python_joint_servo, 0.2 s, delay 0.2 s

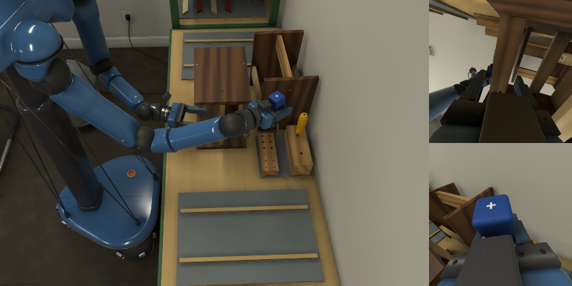R joints 5 32 85 48 -55 -48, 781 -145 286, 81 54 -23, 57 -82 8, 46. L joints -50 -7 100 -86 -39 -95, 500 -70 138, 98 -19 1, 19 98 0, 66. Torso joints 715. Base. Camera 526 -1026 1278, 1 59 -80, 100 -2 0
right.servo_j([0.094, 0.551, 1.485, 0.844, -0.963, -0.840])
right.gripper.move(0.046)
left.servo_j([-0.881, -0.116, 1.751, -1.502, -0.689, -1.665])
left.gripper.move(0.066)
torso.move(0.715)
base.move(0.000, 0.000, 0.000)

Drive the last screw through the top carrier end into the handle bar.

right.servo_j([0.095, 0.558, 1.327, 0.777, -0.917, -0.801])
right.gripper.move(0.037)
left.servo_j([-0.890, -0.055, 1.698, -1.491, -0.726, -1.678])
